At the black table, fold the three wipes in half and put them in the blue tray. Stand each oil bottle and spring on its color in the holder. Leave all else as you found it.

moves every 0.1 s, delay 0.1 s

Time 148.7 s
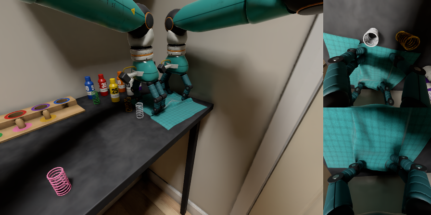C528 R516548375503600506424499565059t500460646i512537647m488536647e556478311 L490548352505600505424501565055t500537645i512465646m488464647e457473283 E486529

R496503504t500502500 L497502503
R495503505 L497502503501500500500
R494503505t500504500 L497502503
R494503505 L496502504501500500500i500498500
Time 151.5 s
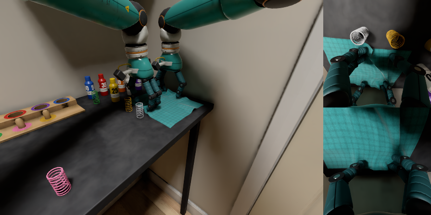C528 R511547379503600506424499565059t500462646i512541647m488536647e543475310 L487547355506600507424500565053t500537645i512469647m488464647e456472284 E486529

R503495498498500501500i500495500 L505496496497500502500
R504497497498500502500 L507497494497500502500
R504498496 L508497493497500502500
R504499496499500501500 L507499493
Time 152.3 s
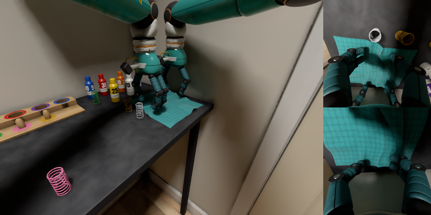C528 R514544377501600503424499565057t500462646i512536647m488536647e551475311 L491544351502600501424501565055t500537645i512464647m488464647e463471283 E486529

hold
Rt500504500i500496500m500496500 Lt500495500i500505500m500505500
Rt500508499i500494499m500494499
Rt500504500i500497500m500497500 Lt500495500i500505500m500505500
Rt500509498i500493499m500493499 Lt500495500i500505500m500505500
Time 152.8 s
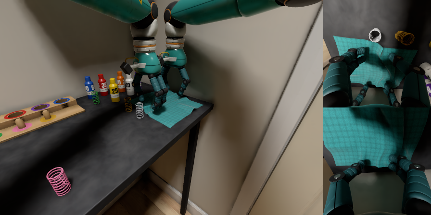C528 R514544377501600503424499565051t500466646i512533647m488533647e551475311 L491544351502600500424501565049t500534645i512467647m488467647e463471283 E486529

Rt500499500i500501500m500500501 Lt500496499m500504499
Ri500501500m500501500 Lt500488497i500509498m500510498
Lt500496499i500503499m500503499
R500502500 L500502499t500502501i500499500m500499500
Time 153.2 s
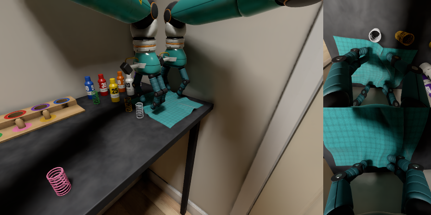C528 R514544377501600503424499565045t500469645i512531646m488531647e551475311 L491544351502600500424501565037t500527644i512473646m488473646e463471283 E486529

R500505499 L500504500t500505502m500496501
R501507499 L500506500
R501507500 L501507500
R500506500 L501507501e517506495
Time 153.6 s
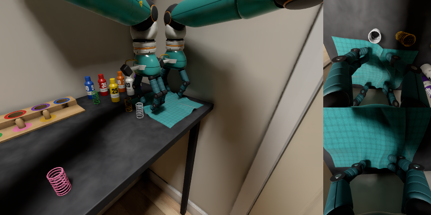C528 R514546376501600503424499565048t500467645i512532647m488532647e551476311 L491545351502600500424501565039t500529645i512472646m488472646e464472282 E486529

R500506499 L501507500e522507493
R501506500 L500505500e515505494
R501504500 L500505498
hold
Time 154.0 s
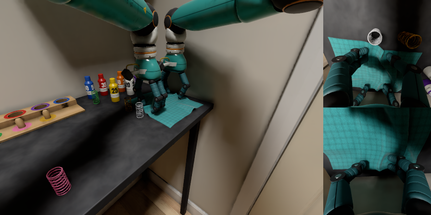C528 R514548376501600503424499565048t500467645i512532647m488532646e551477311 L491548351502600500424501565039t500529646i512472646m488472646e471474280 E486529

hold
Ri500499500m500499500 Lt500499500m500501500e497500501
R500502500t500504500i500495500m500495500 L500502501501500499500t500495500i500504500m500505500e480498506
L500502501501500498500e464496510
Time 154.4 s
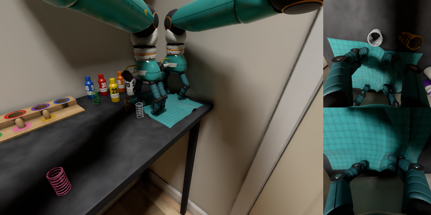C528 R514548376501600503424499565047t500468645i512532647m488532646e551477311 L491548351502600501424501565040t500529645i512472646m488472646e472475280 E486529

Ri500495500m500495500 L499501499t500495500i500504500m500505500e473497507
Rt500499500i500495500m500495500 Lt500499500i500505500m500505500e489500503
Rm500495500 Lm500505500
Ri500495500m500495500 Li500504500m500505500
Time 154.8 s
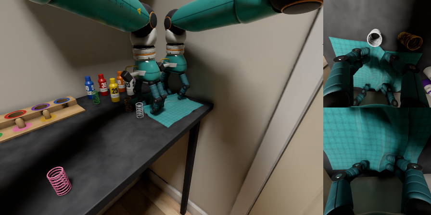C528 R514548376501600503424499565041t500469645i512528647m488527646e551477311 L491548351503600502424501565032t500525646i512476646m488477646e462473283 E486529

Ri500495500m500495500 L500502500i500505500m500505500
Ri500494499m500495500 Lm500505500
Rm500495500 Li500505500m500505500
Rm500495500 Li500505500m500505500
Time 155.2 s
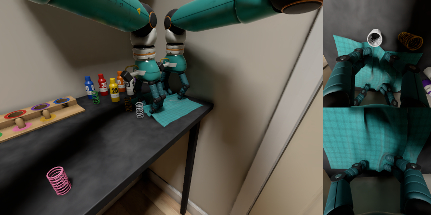C528 R514548377501600503424498565039t500468645i512527647m488521646e551477311 L491548351503600502424501565028t500526646i512480647m488482647e462473283 E486529

Ri500495500m500495500 Li500505500m500505500
Rm500495500 Li500505500m500505500
Rt500499501i500496501m500495500 Li500505500m500505500
Ri500495500m500495500 Li500506500m500505500
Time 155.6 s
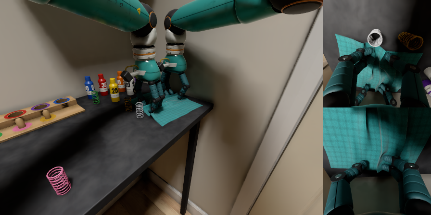C528 R514548376501600503424499565033t500469645i512521646m488516647e551477311 L491548351503600502424502565024t500526646i512483647m488488647e462473283 E486529

Ri500495500m500495500 Li500506500m500506500
Ri500494499m500495500 Li500501500m500506500
Ri500494500m500495500 Li500500499m500506499
Ri500494500m500495500 Li500500499m500507499
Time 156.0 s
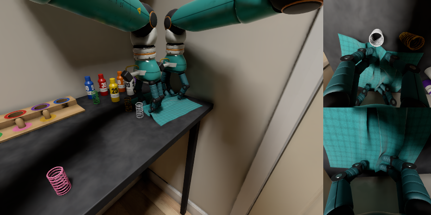C528 R514548377501600503424498565028t500469645i512518647m488510647e551477311 L492548351504600501424502565020t500526646i512485647m488492648e462473283 E486529

Ri500495500m500494500 Lt500493498i500507498m500507497
Ri500494500m500494500 Lt500481493i500515494m500516492
Ri500493500m500494500 Lt500471487i500523490m500523487
Rt500506499i500494498m500496498 Lt500473486i500522489m500522487
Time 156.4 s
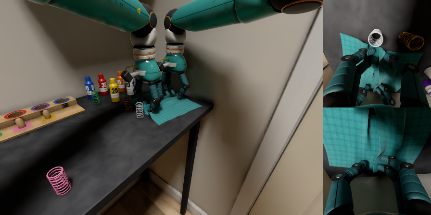C528 R514548377501600503424498565025t500468646i512514647m488506647e551477311 L491548351504600501424502565013t500523645i512489646m488496647e462473283 E486529

Rt500520494i500485493m500487493 Lt500478489i500516492
Rt500531488i500477488m500480487 Li500514493m500520489
Rt500531487i500477488m500479487 Lt500478489
Ri500484492m500482490 Li500514492m500521488
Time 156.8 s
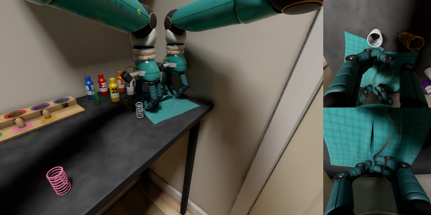C528 R514548376501600503424499565005t500479643i512505644m488497644e551477311 L491549351504600502424502565000t500513642i512500642m488501644e462473283 E486529

Ri500487494 Lt500477488
Rt500521490 Li500514492
Rt500522489i500486493
Rt500523489
Li500515492m500522488
Ri500486492
hold
R501501500t500523488 L500500500t500476487m500522487
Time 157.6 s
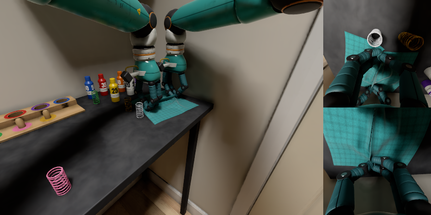C528 R514548376501600503424499565000t500484642i512496642m488495644e551477311 L491548351503600502424502565000t500514643i512501643m488502645e462473283 E486529

R501499500 L500498500
R502496499500500499500 L501495500501500500500
R502492499 L502491499
R503489499501500499500 L502489499501500500500
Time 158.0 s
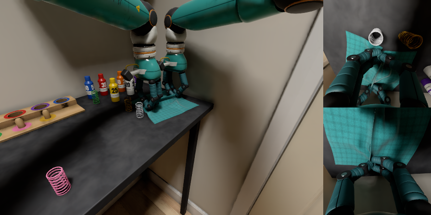C528 R515547376502600503424499565000t500484642i512496642m488495644e552477311 L492547351503600502424501565000t500514643i512501643m488502645e460472283 E486529

R504488498501500499500 L503488498501500500500
R505487496501500498500 L504487497
R505486496 L504486496501500500500
R505486495 L504486496
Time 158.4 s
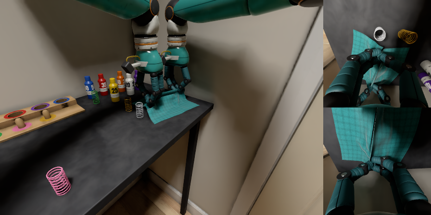C528 R516541375504600505424500565000t500484642i512496642m488495644e557475312 L493541350503600504424500565000t500514643i512501643m488502645e455469284 E486529

R506486495e515491501 L503486496
R507487494e515491501 L504487496500500499500
R507488494 L504488496
R507490494500500499500 L504489495
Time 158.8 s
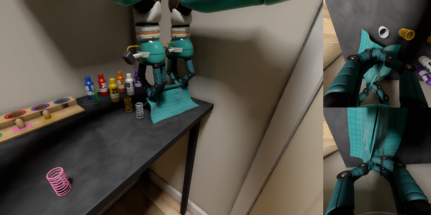C528 R519535373504600505424500565000t500484642i512496642m488495644e564472313 L495536348504600505424500565000t500514643i512501643m488502645e451464285 E486529

R507490495 L504490496
R506491496t500523488 L503492497
R505494496 L502495497
R504497498m500482488 L501496498
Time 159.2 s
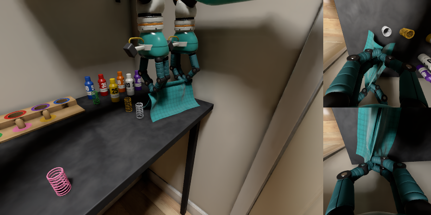C528 R521532371504600505424500565000t500484642i512496642m488495644e569470312 L497532347504600505424500565000t500514643i512501643m488502645e450462285 E486529

L500498499
R501500500i500486491
hold
hold
R502496500 L501496498
